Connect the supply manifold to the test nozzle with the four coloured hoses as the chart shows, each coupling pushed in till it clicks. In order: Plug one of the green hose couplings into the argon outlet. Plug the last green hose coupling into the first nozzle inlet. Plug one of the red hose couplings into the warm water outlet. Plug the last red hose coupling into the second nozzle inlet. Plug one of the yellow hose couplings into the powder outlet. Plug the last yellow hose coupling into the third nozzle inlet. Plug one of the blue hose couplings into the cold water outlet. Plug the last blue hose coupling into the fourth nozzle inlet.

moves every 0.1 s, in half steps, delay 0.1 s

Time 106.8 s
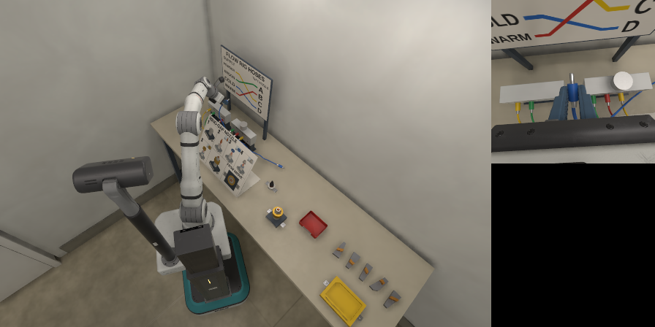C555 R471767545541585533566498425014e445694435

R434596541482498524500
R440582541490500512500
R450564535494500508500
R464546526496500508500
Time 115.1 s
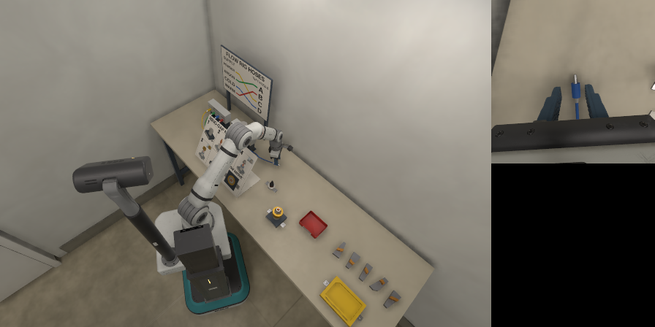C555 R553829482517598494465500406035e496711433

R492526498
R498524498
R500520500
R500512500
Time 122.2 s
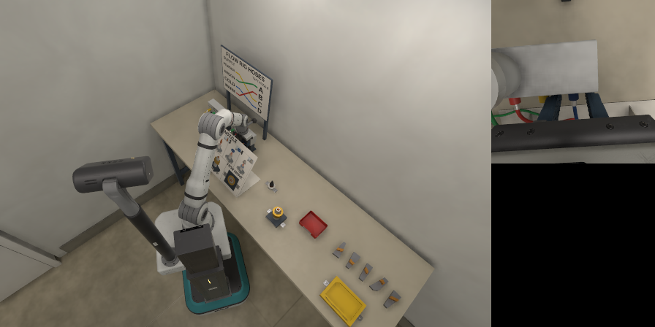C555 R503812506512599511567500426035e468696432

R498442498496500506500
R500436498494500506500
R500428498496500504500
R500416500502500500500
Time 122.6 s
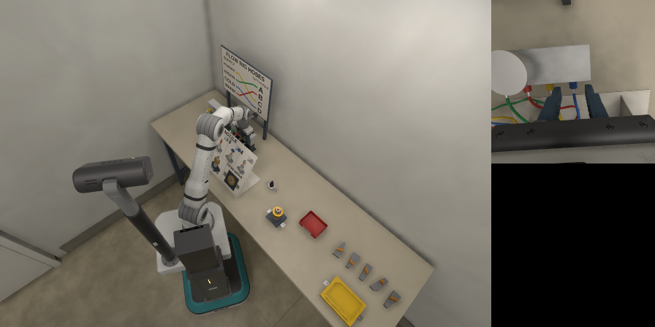C555 R503799505508599507567500426035e467693428

R498398496504500496500
R496384492508500490540
R492378484520500478540
R490378476530500466540
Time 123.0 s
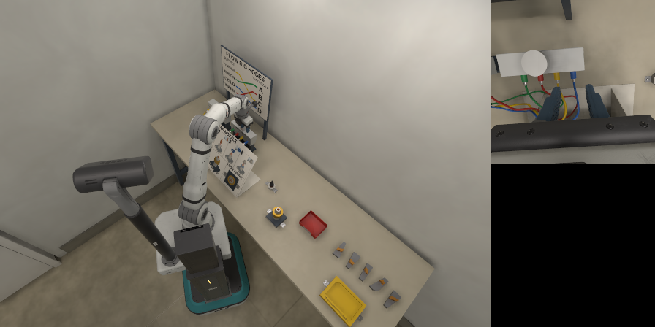C555 R503776504514598513567500426041e462686418

R488382468538502456534
R488392468544502450500
R486406470540500456500
R486420474532500466500
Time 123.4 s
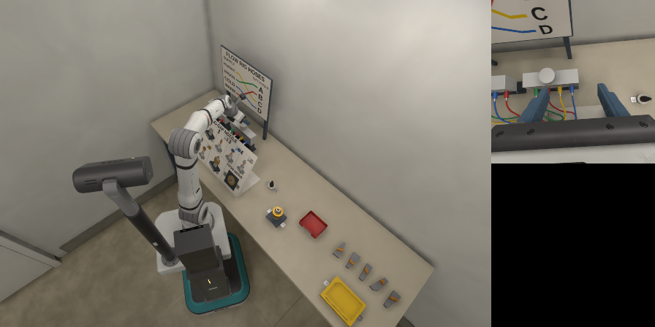C555 R500751498545580540567500426077e450675392

R490442482522500476500
R494460488514500484500
R496478492508500492500
R500492498502500496500
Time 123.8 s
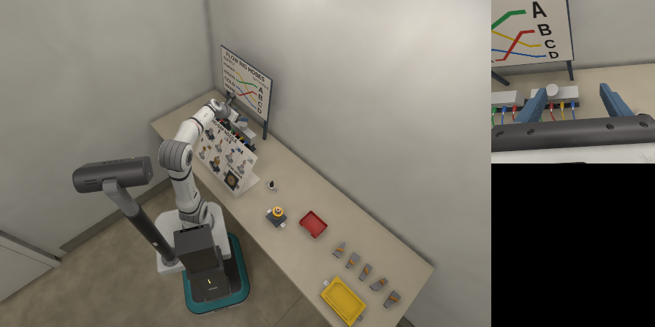C555 R497740494556565552567501426080e445674377

hold
hold
hold
R500500498
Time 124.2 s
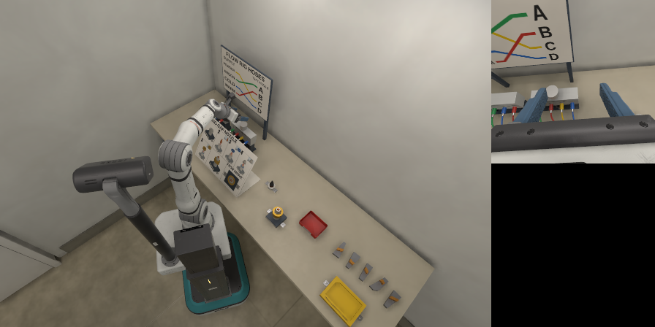C555 R498739494557564552567500426080e444674377

hold
hold
hold
hold
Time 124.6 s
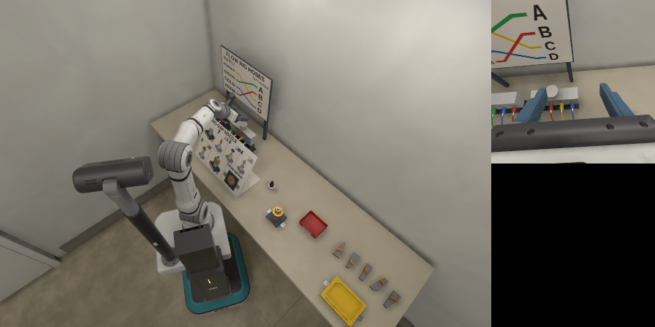C555 R498739494557564552567500426080e444674377

hold
hold
hold
hold
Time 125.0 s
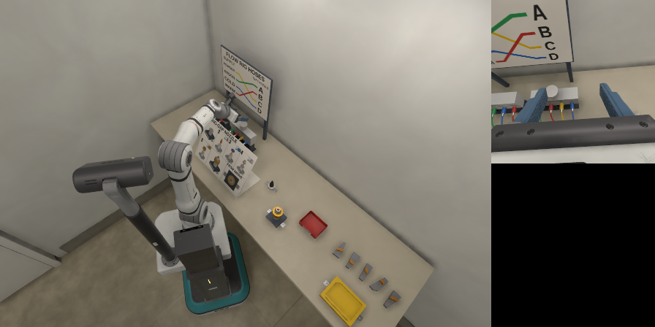C555 R498739494557564552567500426080e444674377

done
